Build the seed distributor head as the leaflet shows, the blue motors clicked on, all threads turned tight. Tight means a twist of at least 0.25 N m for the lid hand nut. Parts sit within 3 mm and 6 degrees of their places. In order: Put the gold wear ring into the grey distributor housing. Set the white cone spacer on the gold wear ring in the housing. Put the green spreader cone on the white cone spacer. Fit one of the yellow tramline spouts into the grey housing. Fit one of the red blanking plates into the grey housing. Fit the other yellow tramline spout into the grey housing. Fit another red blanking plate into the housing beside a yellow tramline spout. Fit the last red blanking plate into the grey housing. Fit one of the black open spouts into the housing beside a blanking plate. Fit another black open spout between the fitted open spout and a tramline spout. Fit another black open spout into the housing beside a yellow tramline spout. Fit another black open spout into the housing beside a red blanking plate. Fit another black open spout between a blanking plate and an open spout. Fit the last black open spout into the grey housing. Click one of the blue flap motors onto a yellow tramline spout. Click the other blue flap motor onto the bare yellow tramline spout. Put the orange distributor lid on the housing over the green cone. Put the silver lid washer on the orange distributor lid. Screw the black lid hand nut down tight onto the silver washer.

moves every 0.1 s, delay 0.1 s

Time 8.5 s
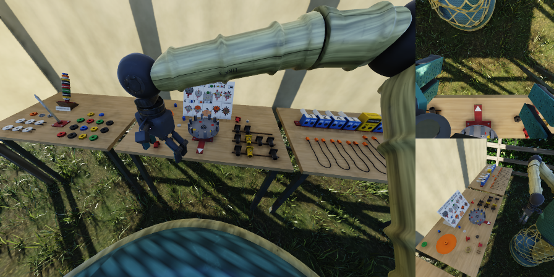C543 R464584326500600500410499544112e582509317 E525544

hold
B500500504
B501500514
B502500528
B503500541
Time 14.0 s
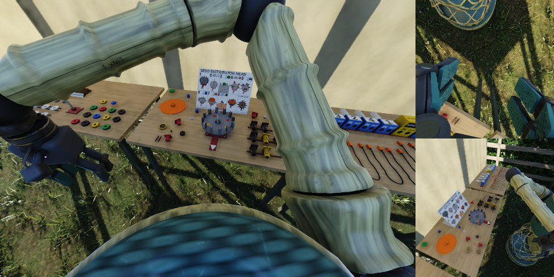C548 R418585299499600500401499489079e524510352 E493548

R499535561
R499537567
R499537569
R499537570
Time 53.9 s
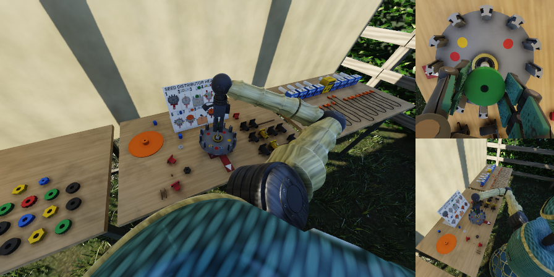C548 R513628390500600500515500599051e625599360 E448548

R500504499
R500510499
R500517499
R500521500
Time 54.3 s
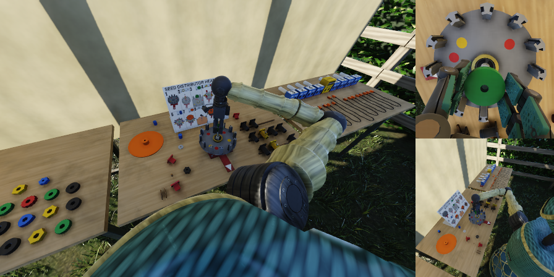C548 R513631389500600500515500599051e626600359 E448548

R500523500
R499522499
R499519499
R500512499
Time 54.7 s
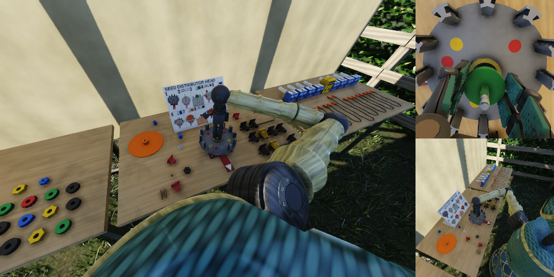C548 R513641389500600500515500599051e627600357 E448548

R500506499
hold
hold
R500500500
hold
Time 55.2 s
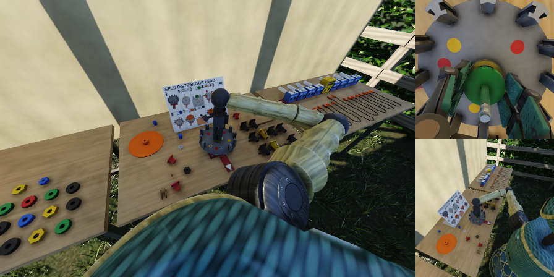C548 R513644389500600500515500599051e628600357 E448548

R500500499500500500517
hold
hold
hold
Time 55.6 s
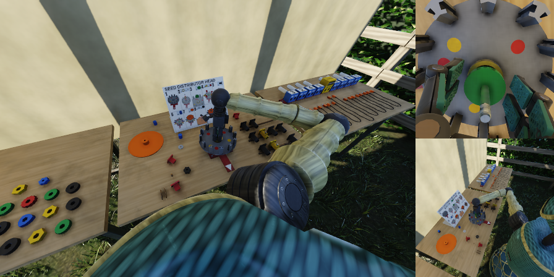C548 R513644389500600500515500599068e628601357 E448548

R499499500
R499496500
R500492500
R500484499
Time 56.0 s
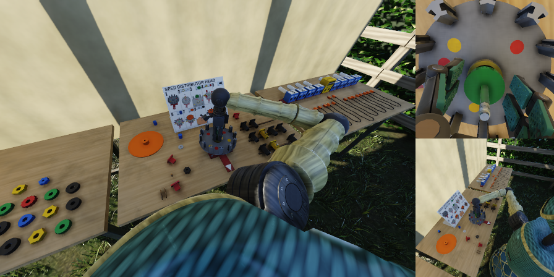C548 R513643389500600500515500599068e627600357 E448548

R500477499
R499473499
R499474500
R499481500
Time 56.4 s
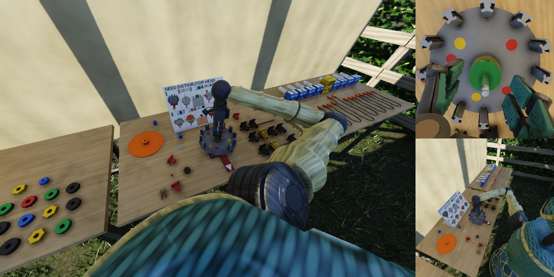C548 R513633389500600500515500599068e627600358 E448548

R500489500
hold
hold
hold
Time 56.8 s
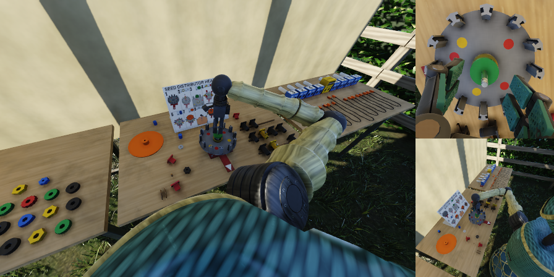C548 R513629390500600500515500599068e626599359 E448548

B500500498
B499500490
R500499499 B499500479
B498500468
R501499499 B497500458
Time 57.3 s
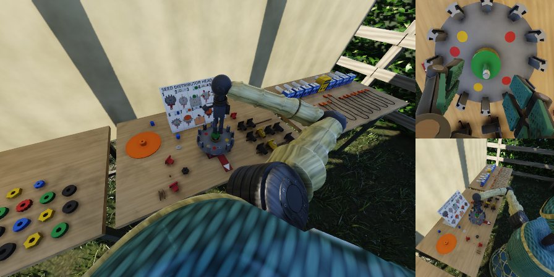C548 R513629390500600500515500599068e626599359 E448548

R501500499 B497500449
B497500441
R501499499 B496500434
R501499499 B495500429
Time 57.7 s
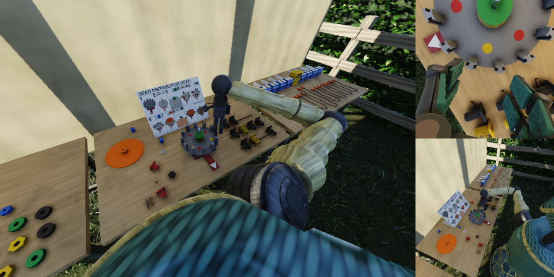C548 R513629389500600500515500599068e626600359 E448548

B495500425
B495500422
B495500421
B495500422
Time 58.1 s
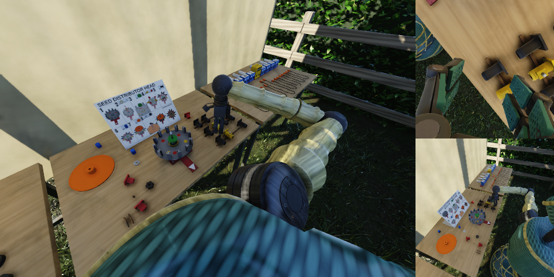C548 R514629389500600500515500599068e626600359 E448548

B495500425
B496500429
B496500434
B496500441
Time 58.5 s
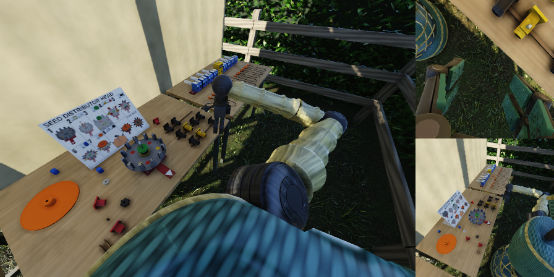C548 R514629389500600500515500599068e626600359 E448548

B496500449
B497500458
R498500500 B498500468
B499500479
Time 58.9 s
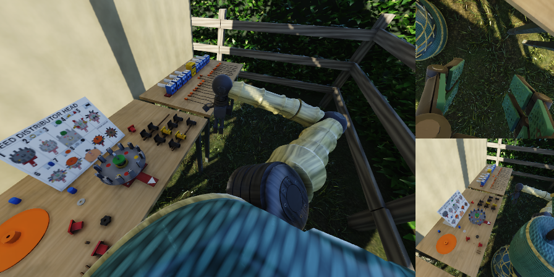C548 R514629389500600500515500599068e626600359 E448548

R498499500 B499500490
R498499499
hold
hold
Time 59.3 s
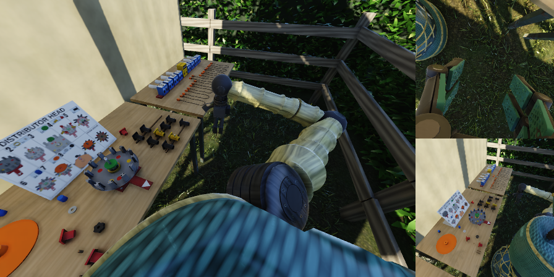C548 R513629389500600500515500599068e626599359 E448548

hold
hold
E512500
E537500
E571500
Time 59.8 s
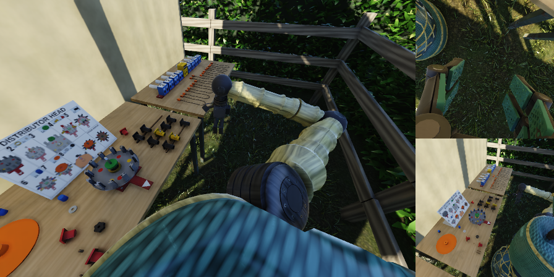C548 R515629389500600500516500599068e627599358 E449548

E602500
E623500
E628500
E616500
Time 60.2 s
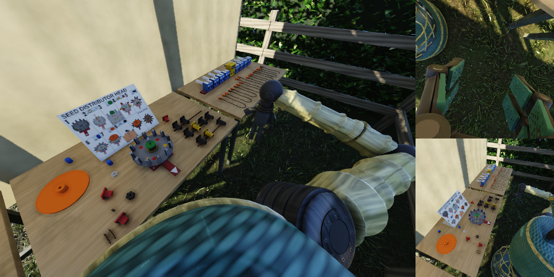C548 R572629372500600500551500586068e664599302 E470548

E589500
E553500
hold
hold
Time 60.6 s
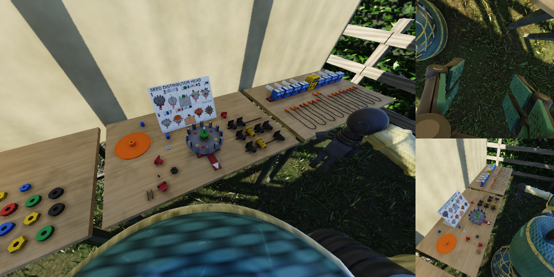C548 R623629328500600500582500557068e679599226 E495548

hold
hold
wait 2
R498501502500500500482
R495503507500501500500
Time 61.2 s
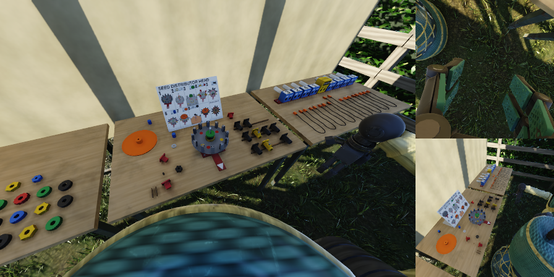C548 R626629324500600500584500554068e678599220 E496548

R488507519500502500500
R481512531500503500500
R474516542500504500500
R470518549500505500500
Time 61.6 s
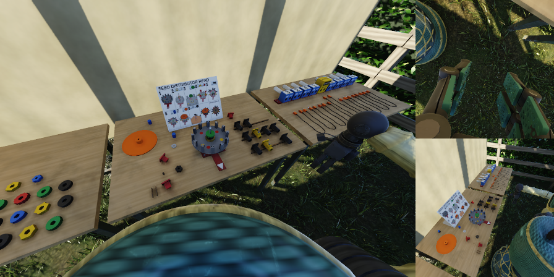C548 R621632332500600499585500552050e680593230 E496548

R469518551501506500500
R468518551501506500500
R468517550501505500500
R468518551501505500500
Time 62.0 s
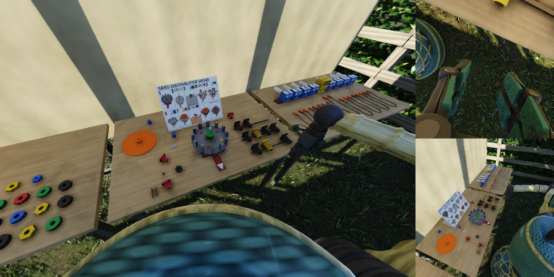C548 R609640354500600499589500545050e680573259 E496548

R467518552501505501500
R470517546501505501500e476479559
R476515538502504500500
R484509525
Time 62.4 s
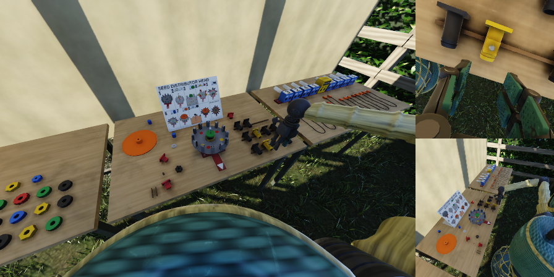C548 R596648375500600498592500538050e671558289 E496548

R491504512501501501500
R497501504
R499500501
hold
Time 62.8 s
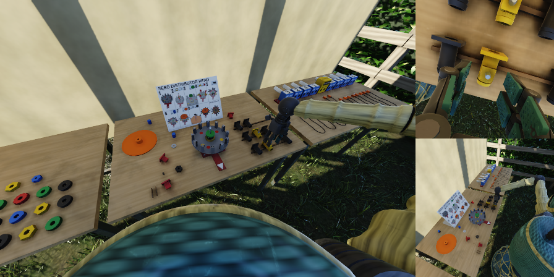C548 R591651383500600499593500536050e667556297 E496548

hold
R500499499
hold
R500501500
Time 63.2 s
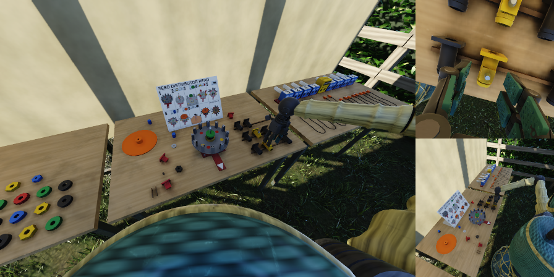C548 R591651383500600500593500536050e667556297 E496548

R500504501
R501509501
R501516501
R501522500
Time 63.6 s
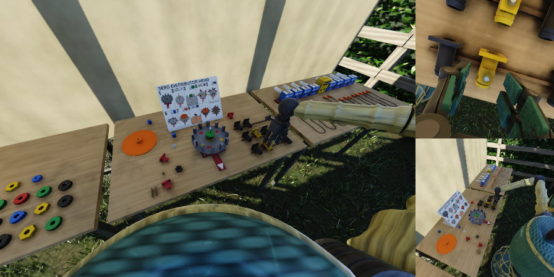C548 R592653383500600500593500536050e667557298 E496548

R500523501
R500520500
R499513500
R499506499
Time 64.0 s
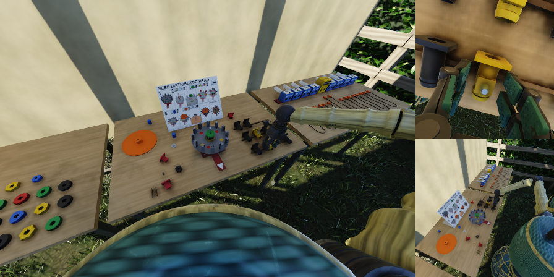C548 R592663383500600500593500536050e666559300 E496548

hold
hold
R499499501501500500467
hold
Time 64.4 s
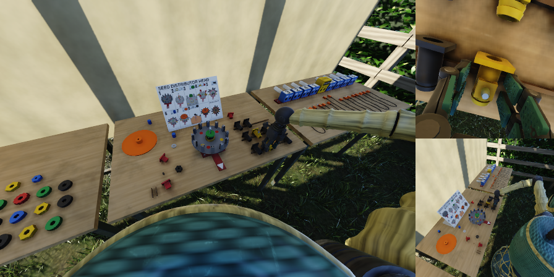C548 R592664383500600500593500536050e665559301 E496548

hold
hold
R500500499
hold
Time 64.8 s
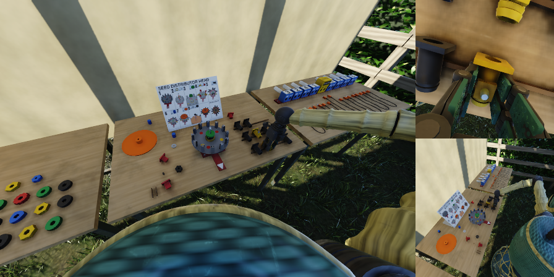C548 R592664383500600501593500536027e665559301 E496548

hold
hold
R500496500
R499489500
R496475500500499500500
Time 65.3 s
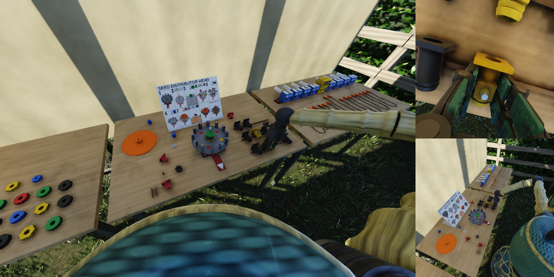C548 R592664383500600501593500536027e666559300 E496548

R491462500500496500500
R479453500499489499500e496485503
R465449501499482499500e490482513
R448449502499474500500
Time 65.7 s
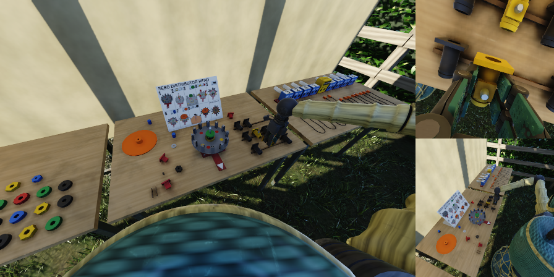C548 R588649384500600501590500543027e665555299 E496548

R437453503500467500500
R432467502500464500500
R431480502500464501500
R436493502499467501500e462489541
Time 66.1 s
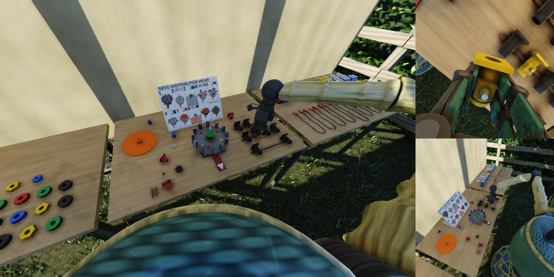C548 R563630385501600501561499579027e654543313 E496548

R443502502499471501500e464497538
R458511501500478501500
R472515501501486501500
R486513501500493501500
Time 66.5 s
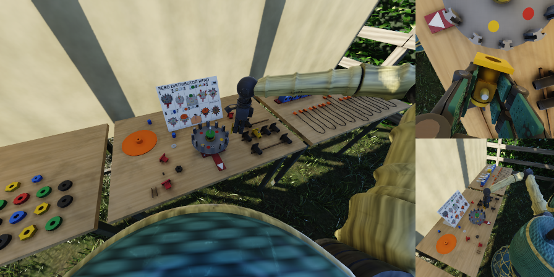C548 R539630386501600500522500598027e639540329 E496548

R496508501
R500504500
hold
hold
